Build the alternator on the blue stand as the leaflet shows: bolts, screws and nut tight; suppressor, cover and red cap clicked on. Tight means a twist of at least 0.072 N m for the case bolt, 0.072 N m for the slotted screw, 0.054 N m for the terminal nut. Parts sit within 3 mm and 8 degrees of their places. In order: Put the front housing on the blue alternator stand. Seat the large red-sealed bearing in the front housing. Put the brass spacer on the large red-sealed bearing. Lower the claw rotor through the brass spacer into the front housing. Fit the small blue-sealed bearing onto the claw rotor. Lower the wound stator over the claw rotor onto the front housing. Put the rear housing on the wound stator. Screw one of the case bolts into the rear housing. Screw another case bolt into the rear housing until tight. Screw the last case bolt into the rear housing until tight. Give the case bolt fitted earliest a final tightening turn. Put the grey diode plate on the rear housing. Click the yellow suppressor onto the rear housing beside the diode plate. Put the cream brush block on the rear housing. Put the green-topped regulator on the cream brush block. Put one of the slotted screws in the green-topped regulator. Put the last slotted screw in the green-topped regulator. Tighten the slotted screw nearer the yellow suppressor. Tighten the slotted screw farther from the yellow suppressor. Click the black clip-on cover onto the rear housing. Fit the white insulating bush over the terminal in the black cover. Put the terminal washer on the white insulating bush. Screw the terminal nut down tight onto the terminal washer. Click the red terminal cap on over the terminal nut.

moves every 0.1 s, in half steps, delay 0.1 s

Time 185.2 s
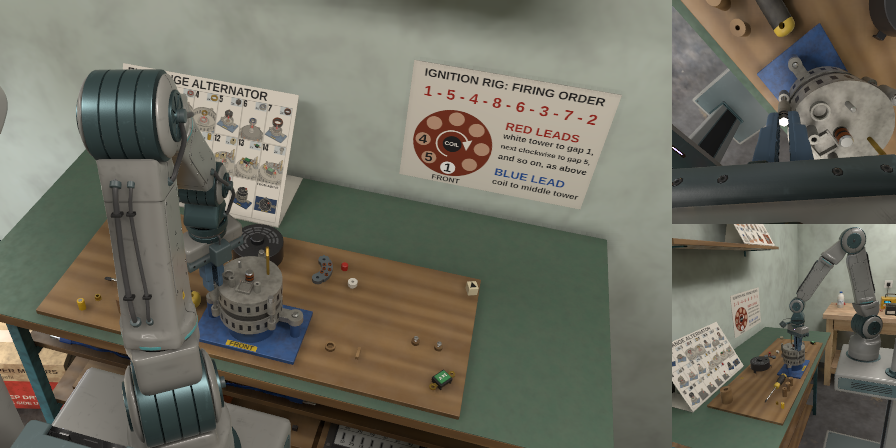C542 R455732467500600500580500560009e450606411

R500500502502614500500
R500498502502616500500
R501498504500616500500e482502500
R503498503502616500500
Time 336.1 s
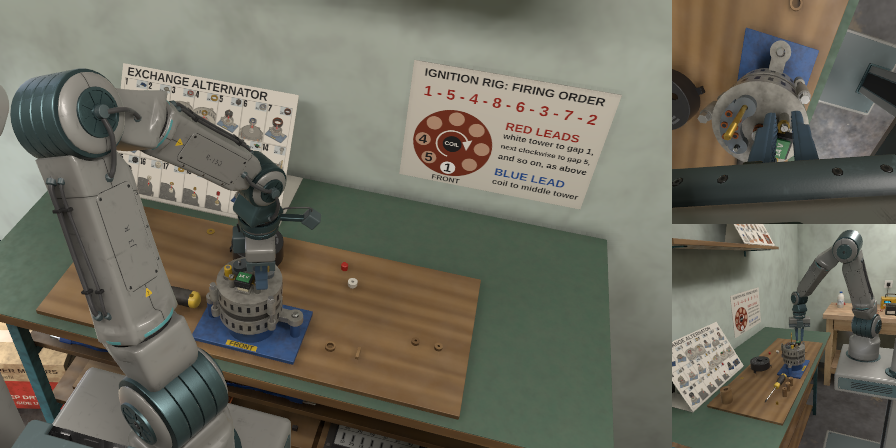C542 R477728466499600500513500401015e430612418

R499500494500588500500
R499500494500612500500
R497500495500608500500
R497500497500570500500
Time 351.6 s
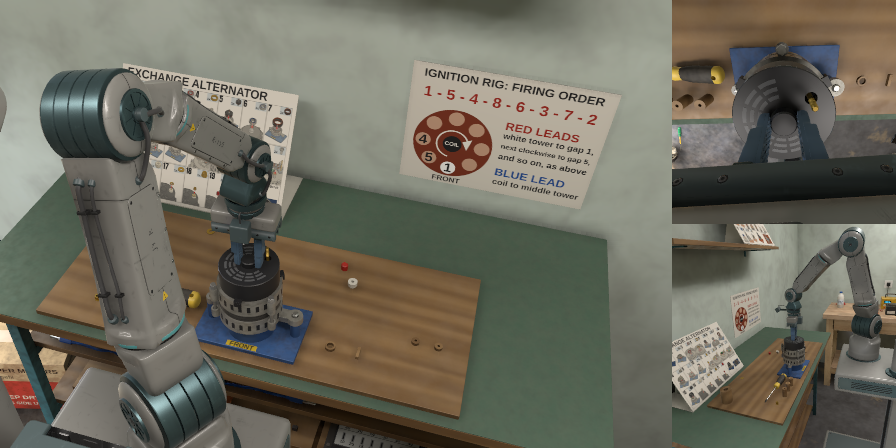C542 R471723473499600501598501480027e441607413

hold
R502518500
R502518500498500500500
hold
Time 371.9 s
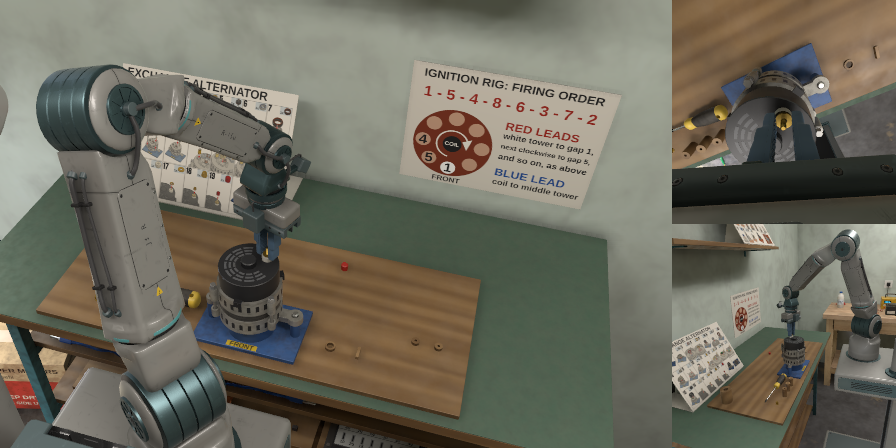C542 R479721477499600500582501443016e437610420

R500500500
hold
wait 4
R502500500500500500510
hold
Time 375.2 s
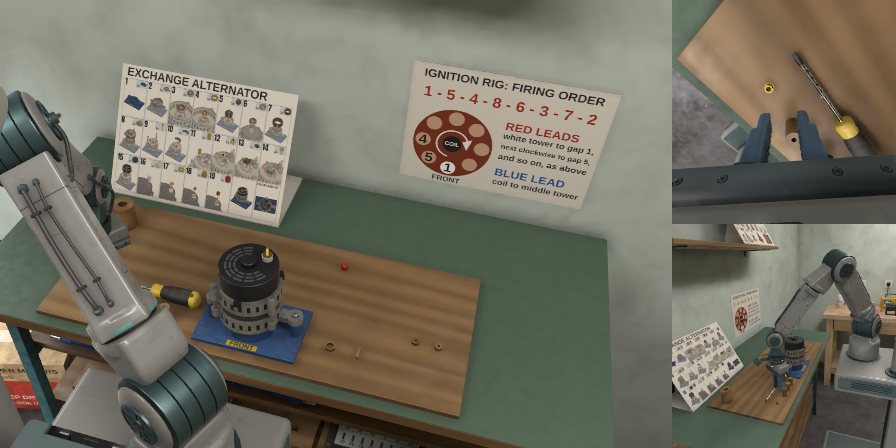C542 R397754487500600499576501565026e407628429

R474532502500488502500
R492522502
R500512502
hold
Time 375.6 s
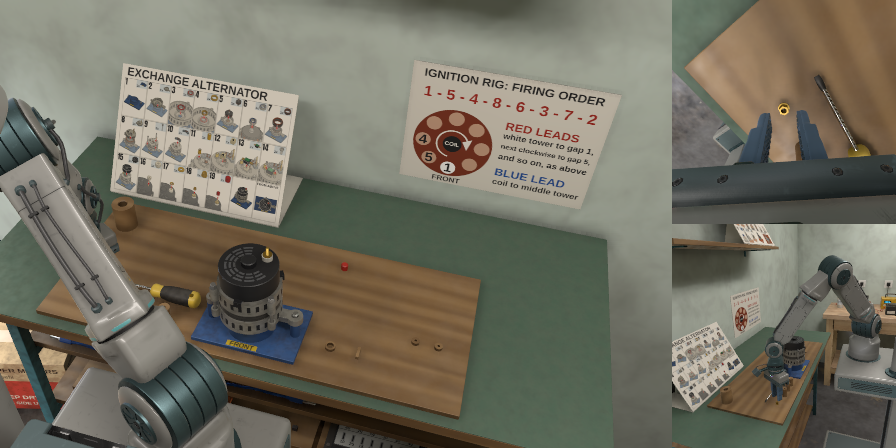C542 R393760488499600499571501571026e403633433

hold
R502498500
hold
hold
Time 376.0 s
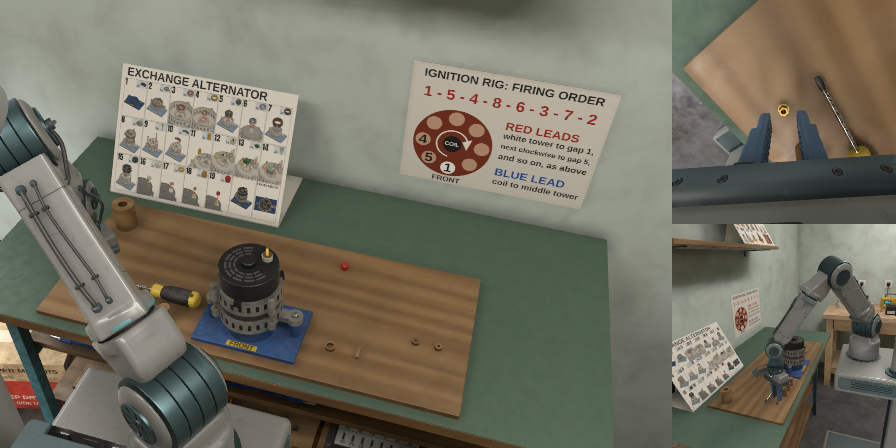C542 R393760488499600500571501570026e403633433

R500504500500490500500
R500508500500482500500
R500512500500478500500
R500512500500478500500
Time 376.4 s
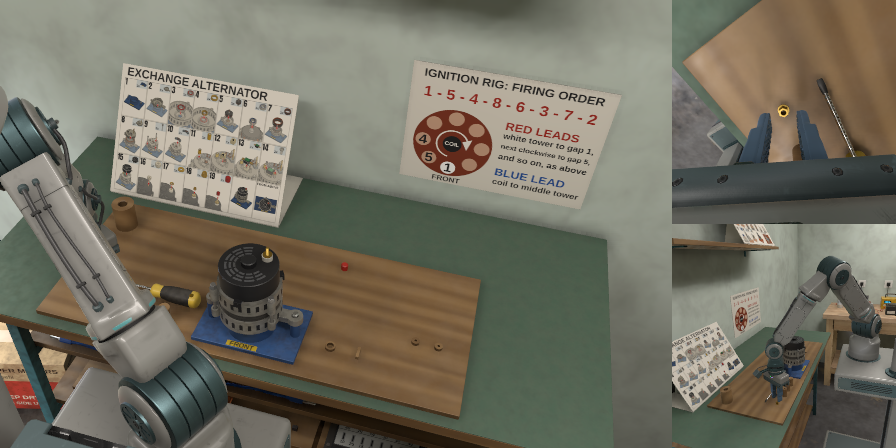C542 R393761488499600500565501576026e404634434

R500514502500482500500
R498516500500486500500
R500518500
R500516500
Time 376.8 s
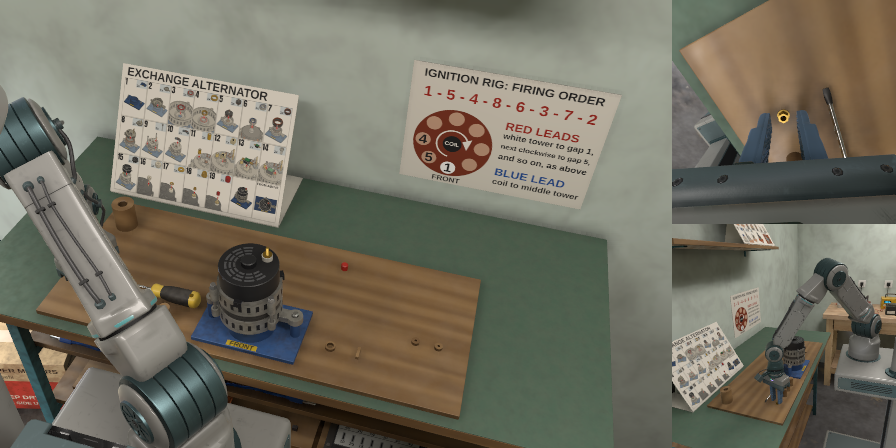C542 R393764488499600499555501583026e404635436

hold
R500502500
hold
R500500500500500500474
R500500500
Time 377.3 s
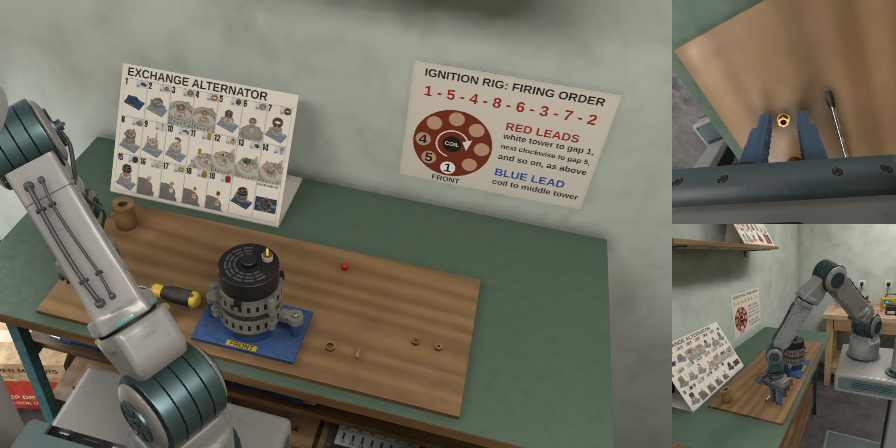C542 R393766488499600500555501583026e404636437

hold
hold
hold
hold
R508474498500496500500e502484483
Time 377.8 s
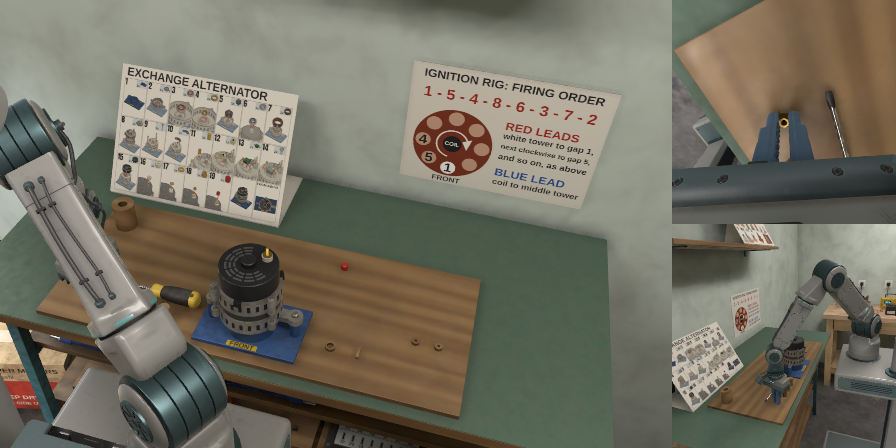C542 R393766488500600499555501583009e404636437

R518448498500490500500
R541432492500480500500
R566432490500468500500
R583434488500460500500
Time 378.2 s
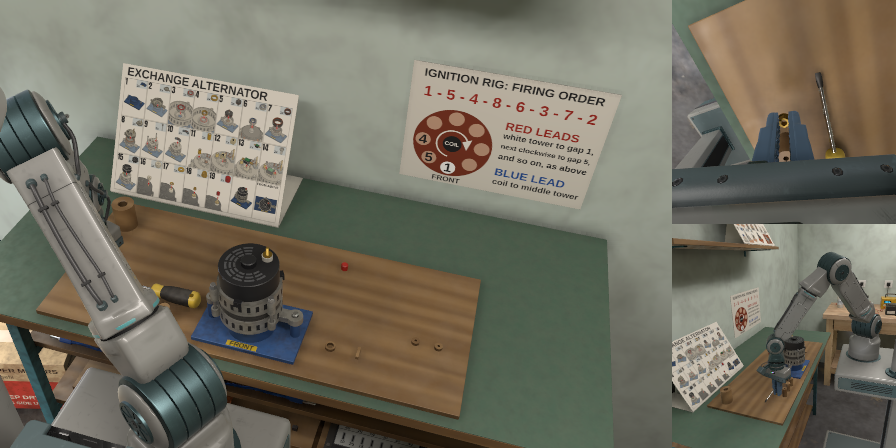C542 R398756487499600500546500589009e408630433

R589436486500456500500
R591438484500456498500
R591440486500456498500
R591440486500454498500
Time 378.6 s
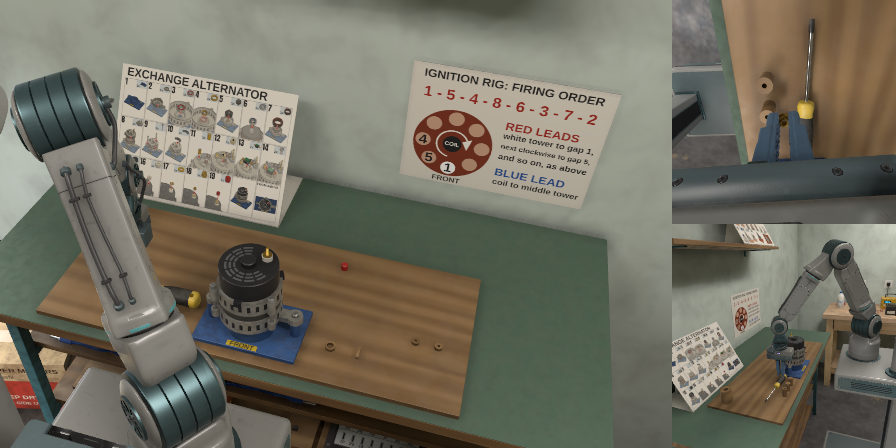C542 R417742485500600500517500599009e424619428

R591440486500454500500e562464460
R591440486500456500500
R591442486500456500500
R593442485500454498500
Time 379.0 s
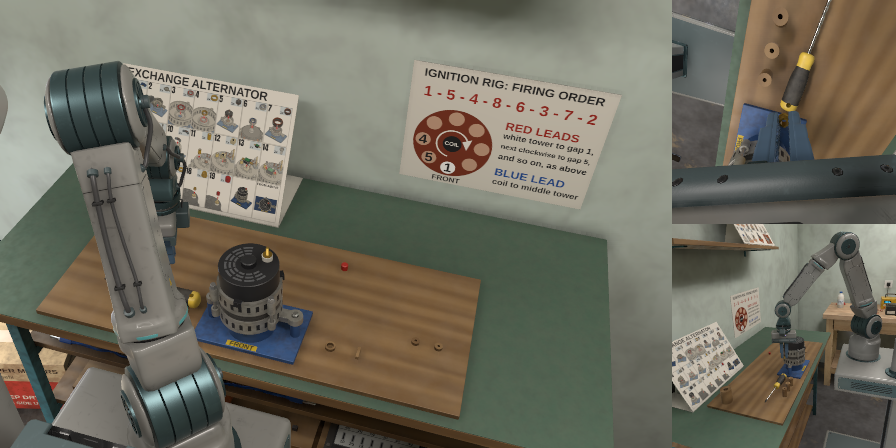C542 R436730482499600501485499599009e438611420

R593442485500454498500
R595446485500452498500
R597452484498452500500
R598458486498452500500
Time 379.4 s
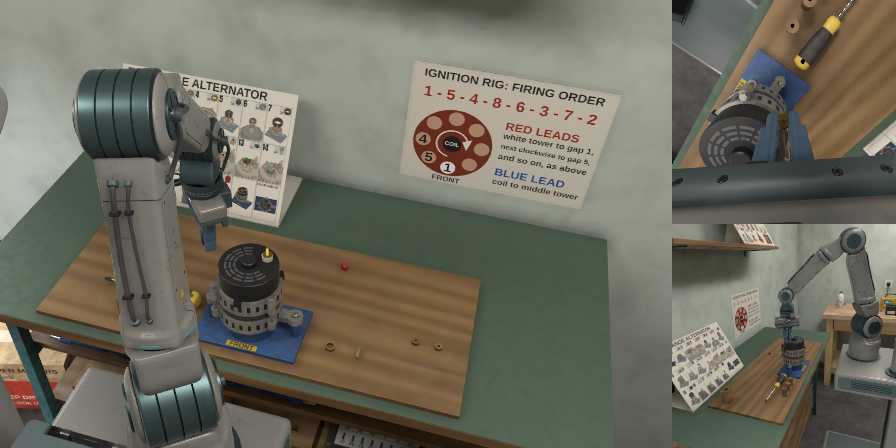C542 R455718479500600501452499588009e449606411

R594464487500454500500
R582470488500458498500
R567476488500466498500
R550490492500476500500
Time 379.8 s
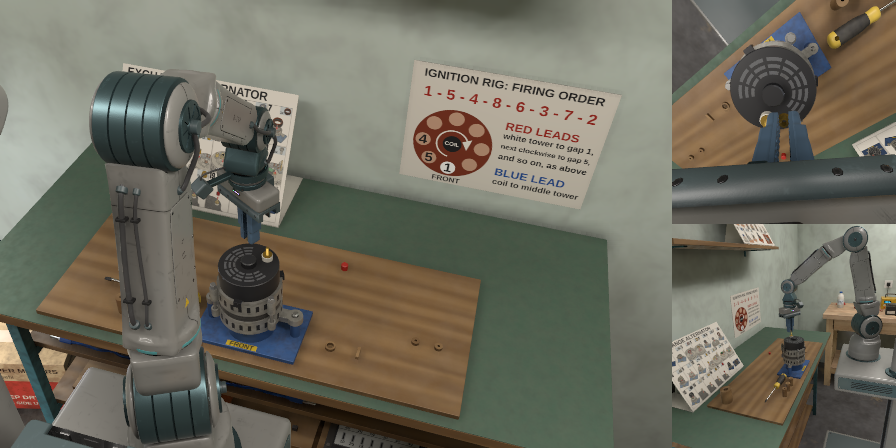C542 R473711477500600500428500569009e455604407

R534506496500484500500
R518516498
R506518499500496500500
R500512498
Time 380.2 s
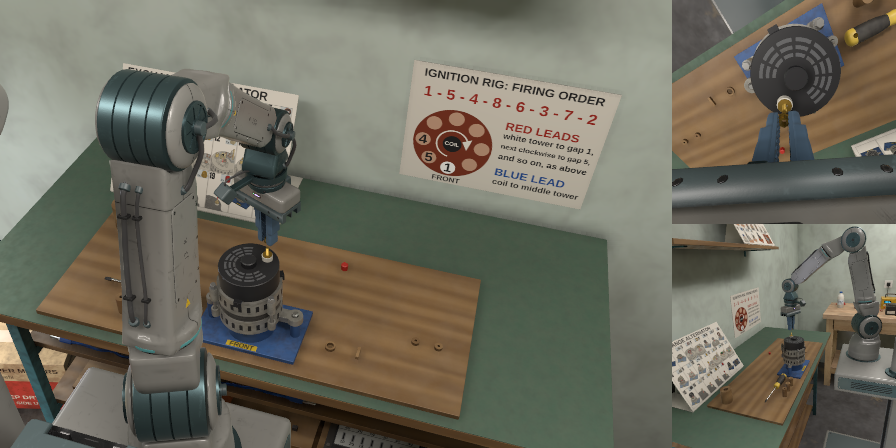C542 R480712477500600500421500562009e457605407

hold
hold
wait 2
R500500502
R499504502
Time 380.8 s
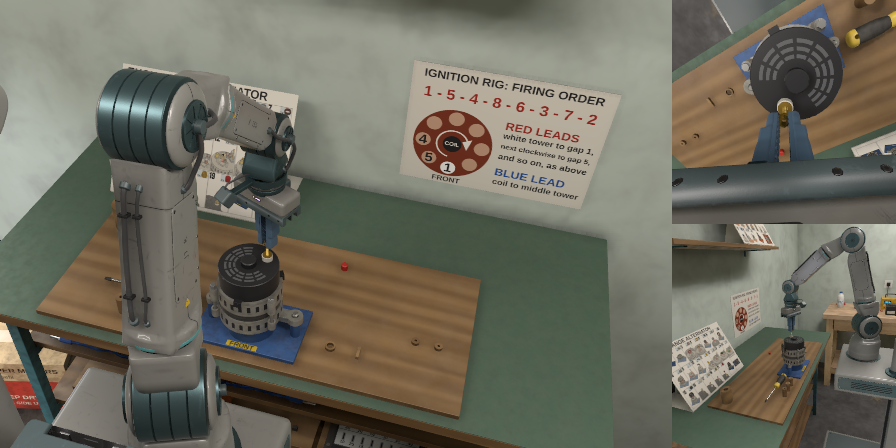C542 R479713476499600500421500561009e457605408

R498508500
R500510500
R500510500
R500512500
